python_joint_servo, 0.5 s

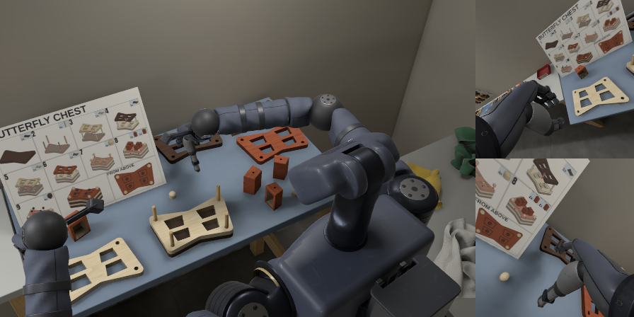R joints 92 13 -91 79 56 -81 78, 645 -7 105, -1 0 -100, 99 -16 -1, 96, tips 15 -13 123, 24 106 124, 6 106 125, -10 40 66, -22 39 59. L joints 137 94 -104 117 85 -88 27, 421 450 252, 0 0 -100, -100 -10 0, 31, tips 15 -24 124, 21 -70 125, 4 -70 125, -12 -71 122, -27 -72 109. Torso joints 672. Base. Camera -297 500 1147, 57 -42 -71, -58 -81 1
right.servo_j([1.607, 0.229, -1.597, 1.381, 0.985, -1.410, 1.369])
right.gripper.move(0.096)
right.move_thumb(0.015, -0.013, 0.123)
right.move_index(0.024, 0.106, 0.124)
right.move_middle(0.006, 0.106, 0.125)
right.move_ring(-0.010, 0.040, 0.066)
right.move_little(-0.022, 0.039, 0.059)
left.servo_j([2.385, 1.645, -1.809, 2.037, 1.476, -1.541, 0.475])
left.gripper.move(0.031)
left.move_thumb(0.015, -0.024, 0.124)
left.move_index(0.021, -0.070, 0.125)
left.move_middle(0.004, -0.070, 0.125)
left.move_ring(-0.012, -0.071, 0.122)
left.move_little(-0.027, -0.072, 0.109)
torso.move(0.672)
base.move(0.000, 0.000, 0.000)

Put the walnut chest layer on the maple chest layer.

right.servo_j([1.555, 0.165, -1.599, 0.905, 1.047, -1.138, 1.001])
right.move_index(0.023, 0.105, 0.125)
right.move_ring(-0.010, 0.040, 0.065)
right.move_little(-0.021, 0.039, 0.060)
left.servo_j([2.385, 1.644, -1.809, 2.036, 1.476, -1.541, 0.475])
base.move(0.000, 0.000, -0.001)
